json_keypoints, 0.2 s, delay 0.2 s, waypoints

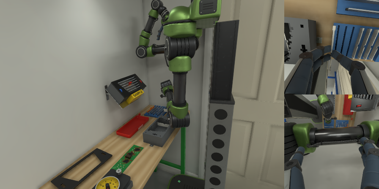R 253 -230 1513, 0 0 -100, 100 0 0, 126, tips 0 -75 146, 12 74 147, -12 74 147. L 223 -167 953, -1 -1 -100, -12 -99 1, 0, tips 0 7 145, 12 -7 147, -12 -7 146. Base. Camera -54 969 1471, 40 -86 -31, -92 -40 -7
{"right": {"points": [253.1, -230.4, 1633.3, 179.8, -230.2, 1513.4, 325.9, -230.2, 1513.1], "thumb": [0.0, -74.9, 145.6], "index": [11.5, 73.6, 146.7], "middle": [-11.5, 73.6, 146.7]}, "left": {"points": [223.7, -166.0, 1073.3, 221.7, -177.4, 953.4, 224.0, -157.5, 953.2], "thumb": [0.0, 6.6, 144.5], "index": [11.5, -7.1, 146.7], "middle": [-11.5, -7.4, 146.0]}, "base": [0.0, 0.0, 0.000]}

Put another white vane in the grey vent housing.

{"right": {"points": [253.0, -229.1, 1633.5, 179.8, -229.1, 1513.5, 325.9, -229.1, 1513.4]}, "left": {"points": [235.7, -44.6, 1078.6, 234.2, -54.5, 958.6, 236.6, -34.3, 958.6], "thumb": [0.0, -8.2, 136.9], "index": [11.5, 6.7, 140.6], "middle": [-11.5, 3.4, 141.1]}, "base": [-0.4, 0.1, 0.000]}
